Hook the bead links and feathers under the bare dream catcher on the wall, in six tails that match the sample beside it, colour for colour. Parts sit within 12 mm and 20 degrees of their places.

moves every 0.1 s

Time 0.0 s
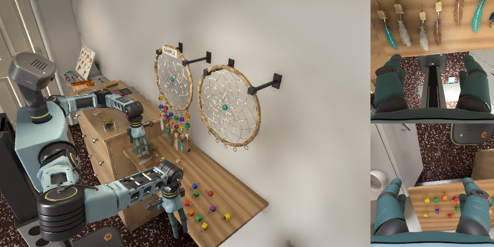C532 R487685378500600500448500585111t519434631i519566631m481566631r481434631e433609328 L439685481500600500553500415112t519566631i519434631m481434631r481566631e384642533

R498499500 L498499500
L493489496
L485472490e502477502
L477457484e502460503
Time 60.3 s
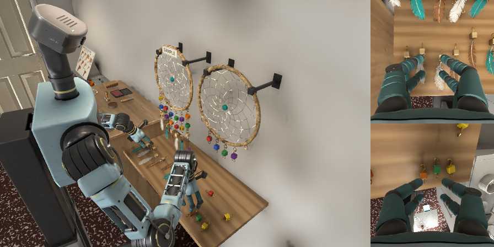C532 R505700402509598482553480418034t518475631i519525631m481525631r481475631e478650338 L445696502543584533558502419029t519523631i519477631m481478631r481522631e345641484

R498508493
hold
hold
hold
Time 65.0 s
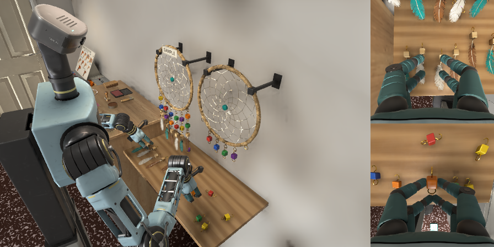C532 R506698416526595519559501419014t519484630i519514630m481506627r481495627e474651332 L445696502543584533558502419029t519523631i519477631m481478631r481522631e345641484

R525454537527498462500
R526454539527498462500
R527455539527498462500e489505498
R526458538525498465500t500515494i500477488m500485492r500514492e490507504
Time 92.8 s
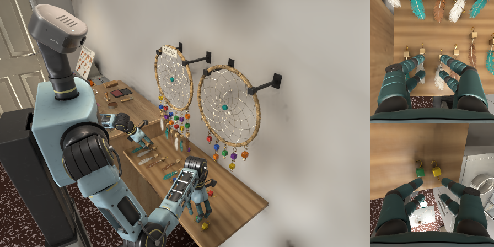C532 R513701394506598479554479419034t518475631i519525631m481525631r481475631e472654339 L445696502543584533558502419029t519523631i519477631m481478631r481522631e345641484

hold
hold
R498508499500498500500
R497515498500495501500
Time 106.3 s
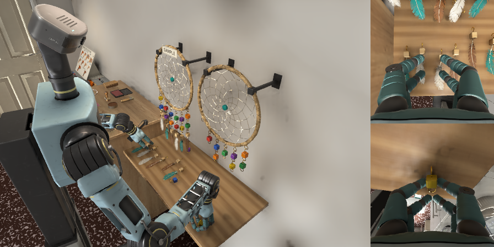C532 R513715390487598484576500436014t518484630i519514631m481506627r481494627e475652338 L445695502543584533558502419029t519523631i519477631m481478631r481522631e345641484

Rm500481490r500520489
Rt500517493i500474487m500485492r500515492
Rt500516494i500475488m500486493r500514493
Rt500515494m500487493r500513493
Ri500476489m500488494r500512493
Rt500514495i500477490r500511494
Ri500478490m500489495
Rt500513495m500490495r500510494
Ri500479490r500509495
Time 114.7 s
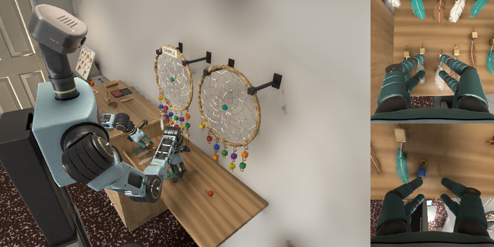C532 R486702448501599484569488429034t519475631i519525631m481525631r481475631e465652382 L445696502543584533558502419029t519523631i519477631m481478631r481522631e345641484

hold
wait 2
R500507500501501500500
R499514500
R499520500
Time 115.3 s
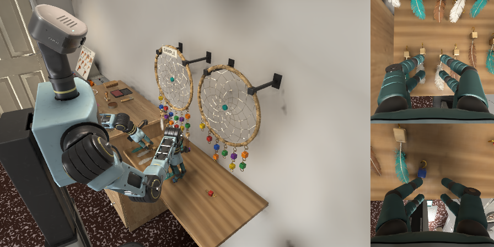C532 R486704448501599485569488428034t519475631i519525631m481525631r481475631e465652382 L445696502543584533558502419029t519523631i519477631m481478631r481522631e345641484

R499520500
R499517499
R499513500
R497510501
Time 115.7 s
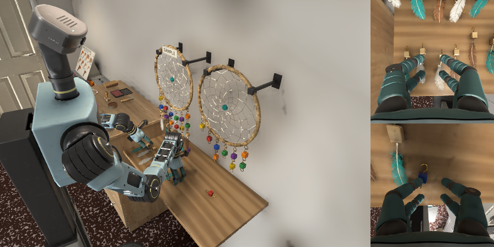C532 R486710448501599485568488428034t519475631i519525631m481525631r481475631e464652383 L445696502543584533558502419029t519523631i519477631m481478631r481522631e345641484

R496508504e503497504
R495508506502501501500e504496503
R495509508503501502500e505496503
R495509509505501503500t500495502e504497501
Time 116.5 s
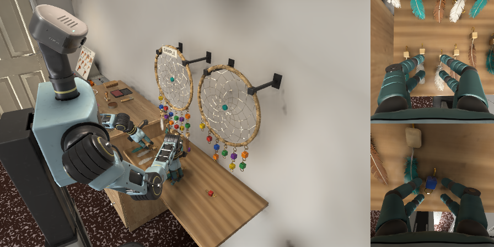C532 R482714454497600492568497427035t519473631i519525631m481525631r481475631e466651383 L445696502543584533558502419029t519523631i519477631m481478631r481522631e345641484

Re501501497
R498501499
Rt500507500i500494500m500494500r500506500
Rt500504499i500495499m500496499r500504499
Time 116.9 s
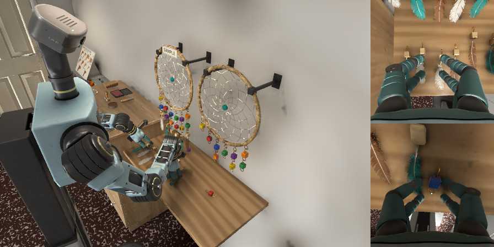C532 R480715454495600496568500427032t519476631i519524631m481524631r481476631e466652382 L445696502543584533558502419029t519523631i519477631m481478631r481522631e345641484

Rt500513496i500481494m500481494r500519494
Rt500522490i500467484m500467484r500533484
Rt500527486i500461476m500461476r500539476
Rt500524488i500466478m500472482r500527482
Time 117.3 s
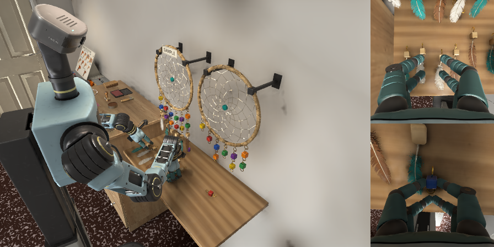C532 R480715454495600496568500427013t519484629i519514629m481505625r481495625e466652382 L445696502543584533558502419029t519523631i519477631m481478631r481522631e345641484

Rt500525488i500465477r500524484
Rm500476484
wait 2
R502484499502500497500
R505468499505501493500
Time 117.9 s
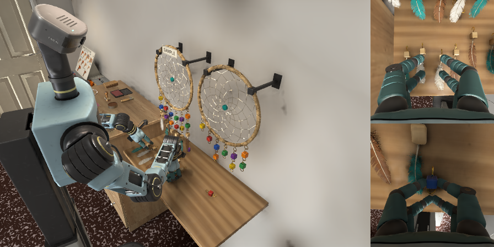C532 R480715454496600496568500427013t519485629i519514629m481505625r481495625e466652382 L445696502543584533558502419029t519523631i519477631m481478631r481522631e345641484

R511452499511501485500
R517444498517502477500
R523439498523503471500
R527437498526503467500e511507459
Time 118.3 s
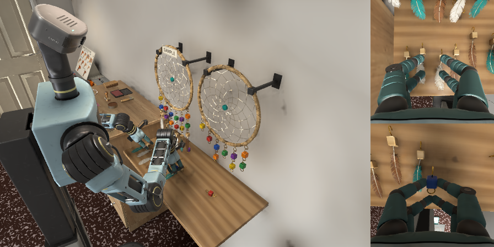C532 R486698455517598512567498426013t519485629i519514629m481505625r481495625e467655373 L445696502543584533558502419029t519523631i519477631m481478631r481522631e345641484

R529435499528503465500e513503460
R531435500529503464500e513500463
R532435502530503464500e512498466
R532437503529503465500e511497470
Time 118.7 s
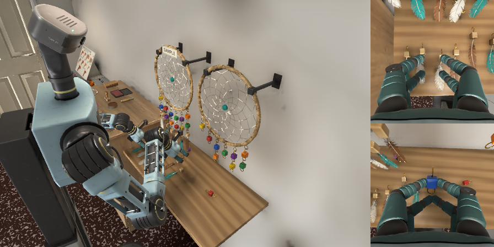C532 R497677456552576540563498422013t519485629i519514629m481505625r481495625e472656360 L445696502543584533558502419029t519523631i519477631m481478631r481522631e345641484

R530445505526502469500
R528455506521501475500
R521470505514500483500
R514483504508500490500
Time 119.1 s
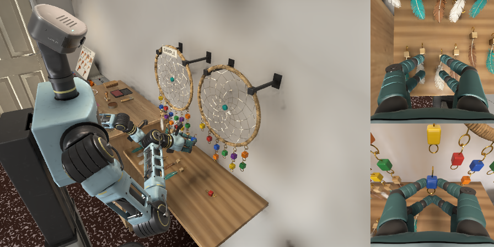C532 R506661459571545554561500421013t519485629i519514629m481505625r481495625e475654355 L445696502543584533558502419029t519523631i519477631m481478631r481522631e345641484

hold
R502497500
hold
hold
hold
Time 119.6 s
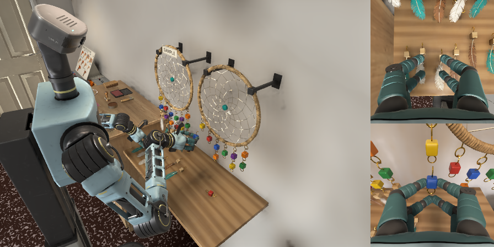C532 R508659459572541556561500421013t519485629i519514629m481505625r481495625e475654355 L445696502543584533558502419029t519523631i519477631m481478631r481522631e345641484

R504499503
R508498507
R511498509
R511498509
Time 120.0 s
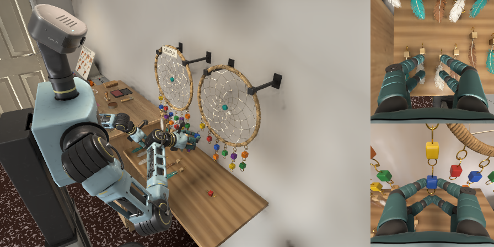C532 R510659461573541555561499421013t519485629i519514629m481505625r481495625e475654356 L445696502543584533558502419029t519523631i519477631m481478631r481522631e345641484

R510499507e507496507
R509500505
R507502503
R504503502
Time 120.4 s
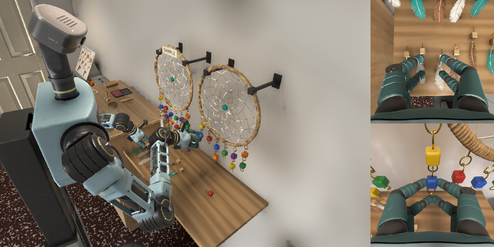C532 R514659464573541555561500421013t519485629i519514629m481505625r481495625e477653359 L445696502543584533558502419029t519523631i519477631m481478631r481522631e345641484

R501505500
R500507499
R499508498
R499507498
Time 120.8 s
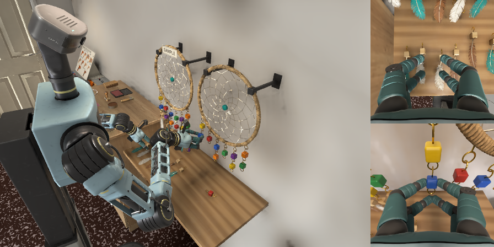C532 R514661464572541555561500421013t519485629i519514629m481505625r481495625e477653359 L445696502543584533558502419029t519523631i519477631m481478631r481522631e345641484

hold
hold
hold
hold
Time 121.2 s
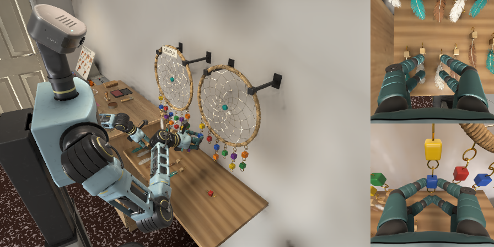C532 R514661464573540556561500421013t519485629i519514629m481505625r481495625e476653358 L445695502543584533558502419029t519523631i519477631m481478631r481522631e345641484

R500501499t500513495i500480491m500487493r500513493
R500499499500500500500t499500500i500501500m500501500r500501500
Rt500498500i500502500m500502500r500498500
R499499499t500497500i500503500m500503500r500497500
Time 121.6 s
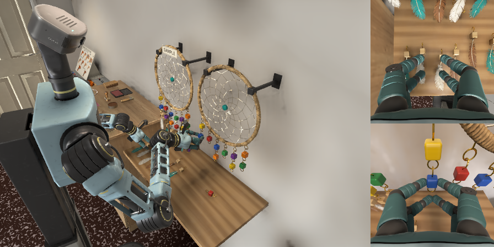C532 R514661464573540556561500421016t519484629i519516629m481507626r481494626e476653358 L445696502543584533558502419029t519523631i519477631m481478631r481522631e345641484

R498499498
R495499496
R490499491m500505501r500495501
R484501485500500501500t499502502i500498502m500505505r500495505
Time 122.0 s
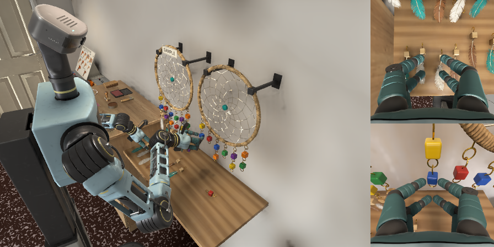C532 R513661464573540556561500421020t519481629i519518629m481509626r481492626e476654358 L445696502543584533558502419029t519523631i519477631m481478631r481522631e345641484

R480506475498501504500t499507502i500494502m500505505r500495505e494503481
R479512465496502508500i500498502e493503475
R484522457493504513500t500504501i500496501m500499502r500501502e494502470
R491532452491505518500t500502499i500495498m500496499r500504499e494500469
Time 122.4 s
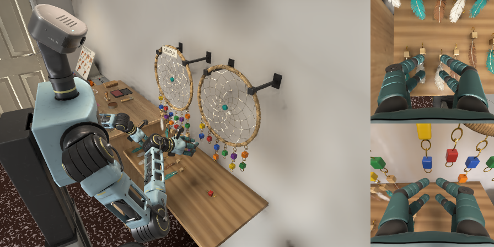C532 R507664456571545554560501420011t518487631i519515631m481514631r481486631e474655350 L445696502543584533558502419029t519523631i519477631m481478631r481522631e345641484

R503542453489507522500t500509496i500484494m500485494r500515494e497498473
R514548457487508523500t500501500i500498500m500499500r500501500e501496480
R525552464487508523500e505495490
R533553471487508523500e509495500
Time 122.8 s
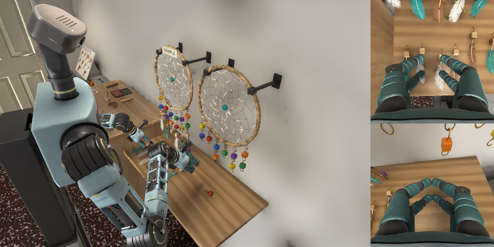C532 R510680440560570540553503415002t519490630i519508630m481509630r481491630e474654342 L445695502543584533558502419029t519523631i519477631m481478631r481522631e345641484

R540552479487508521500e512495511
R545551487488508520500e515495522
R549549494489508518500i500501500e517493533
R551546500490507516500e519491541
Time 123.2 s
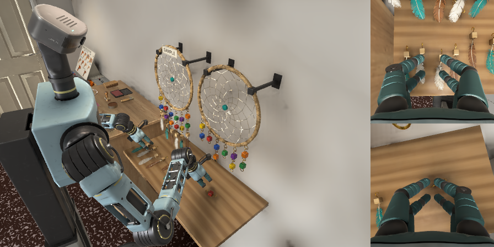C532 R524698434544586524544502410006t519489631i519511631m481511631r481489631e478652348 L445695502543584533558502419029t519523631i519477631m481478631r481522631e345641484

R547538506493505510500e517490541
R539530509
R525525508499501501500
R513522504
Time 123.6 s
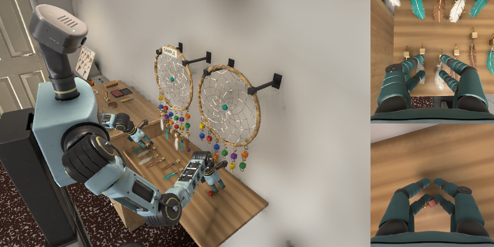C532 R538710437537592516540500408006t519489631i519511631m481511631r481489631e482649360 L445696502543584533558502419029t519523631i519477631m481478631r481522631e345641484

R504515501
R499508500
R495502498
R489500495
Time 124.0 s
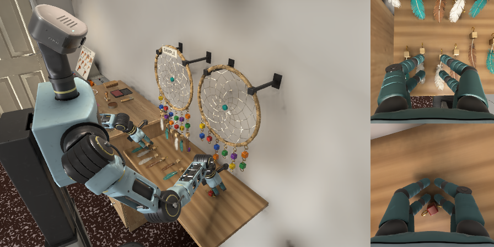C532 R538714437537591516540500408006t519489631i519511631m481511631r481489631e482649362 L445695502543584533558502419029t519523631i519477631m481478631r481522631e345641484

R482499491
R474499489
R470499487
R468500486
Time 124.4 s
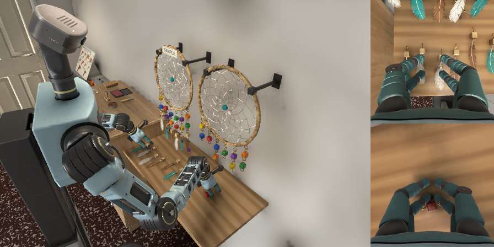C532 R533714435537591516540500408006t519489631i519511631m481511631r481489631e479652356 L445696502543584533558502419029t519523631i519477631m481478631r481522631e345641484

R466500485e489506477
R466500485
R469497486
R475492489t500494500i500506500m500506500r500494500
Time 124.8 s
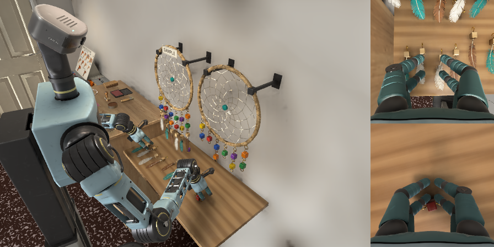C532 R521714429538591516540500408006t519489631i519511631m481511631r481489631e475654348 L445696502543584533558502419029t519523631i519477631m481478631r481522631e345641484

R482483492t500486500i500514500m500514500r500486500
R486475493
R480472491
R471474488e495499483
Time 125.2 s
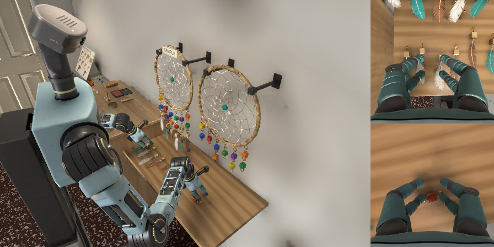C532 R515707427538591517540500408032t519476631i519524631m481524631r481477631e473654344 L445696502543584533558502419029t519523631i519477631m481478631r481522631e345641484

R469479487
R472485488
R482491492
hold
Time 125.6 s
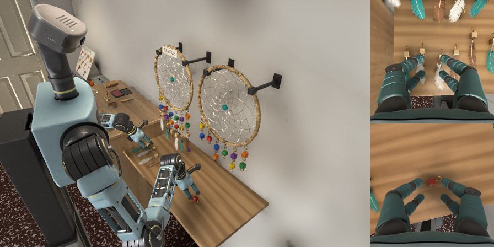C532 R507701423538591517540500408034t519475631i519525631m481525631r481475631e471654339 L445695502543584533558502419029t519523631i519477631m481478631r481522631e345641484

hold
hold
hold
hold
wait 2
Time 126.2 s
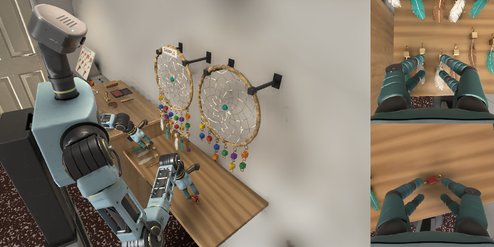C532 R505701423537591516540500408034t519475631i519525631m481525631r481475631e471654339 L445696502543584533558502419029t519523631i519477631m481478631r481522631e345641484

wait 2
R499499499499497500500
R500499499497493500500
R501499496493481499500
R502499494488469499500
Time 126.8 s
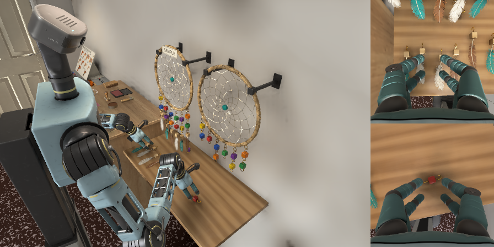C532 R506701423536592516547497412034t519475631i519525631m481525631r481475631e472654338 L445696502543584533558502419029t519523631i519477631m481478631r481522631e345641484

R504499492484456498500e526482491
R506498492481447498500e531477491
R508498492480441498500e532475492
R508497493480438498500e530475495
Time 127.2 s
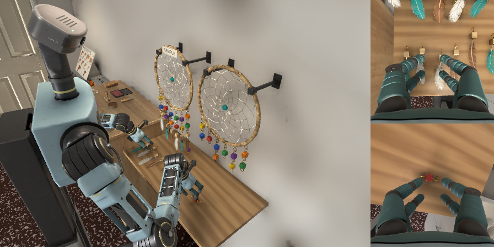C532 R507701420530594516585481451034t519475631i519525631m481525631r481475631e481647336 L445695502543584533558502419029t519523631i519477631m481478631r481522631e345641484

R509497495482436499500e528476497
R509497497483436499500e525477500
R509497499485436499500e523478503
R509497501486435498500e521479506
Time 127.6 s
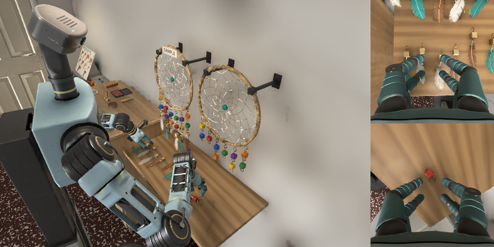C532 R510700419522596515596476514034t519475631i519525631m481525631r481475631e490640335 L445695502543584533558502419029t519523631i519477631m481478631r481522631e345641484

R508498503488435498500e519480508
R507498505489434499500
R506499507490434499500
R504499508492434499500
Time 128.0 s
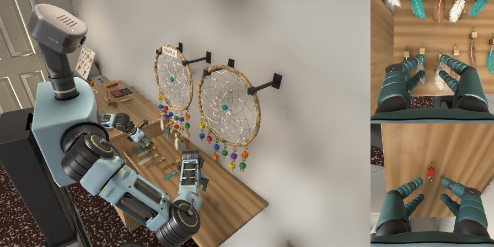C532 R512700421513598514560481578034t519475631i519525631m481525631r481475631e496633338 L445695502543584533558502419029t519523631i519477631m481478631r481522631e345641484

R502499509493434499500
R500499508495434499500
R498500508496434499500
R496500508498433500500
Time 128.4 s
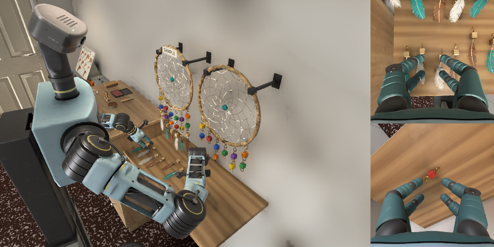C532 R513700424503599513481488598034t519475631i519525631m481525631r481475631e499630343 L445696502543584533558502419029t519523631i519477631m481478631r481522631e345641484

R494500508499433500500
R494500507501433500500
R492500506502434500500
R491500504504434501500e506492510
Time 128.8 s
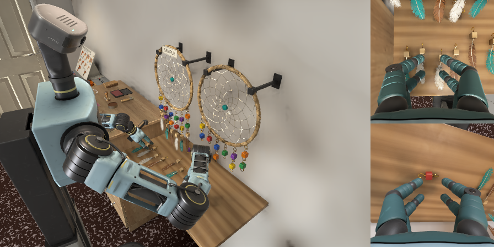C532 R511700426495599511425489565034t519475631i519525631m481525631r481475631e501627347 L445696502543584533558502419029t519523631i519477631m481478631r481522631e345641484

R489499502505434501500e506492508
R489499500507434501500e505493506
R489499498508435501500
R489500496509437502500
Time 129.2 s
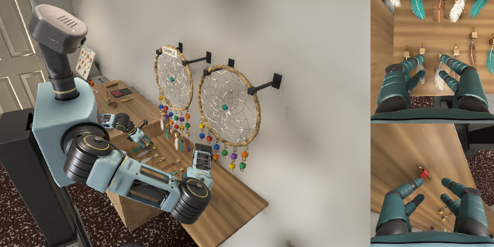C532 R507700427484598509402486487034t519475631i519525631m481525631r481475631e503625349 L445696502543584533558502419029t519523631i519477631m481478631r481522631e345641484

R491502495509445502500
R493504495508455502500
R495505496506470501500
R497504497503483501500
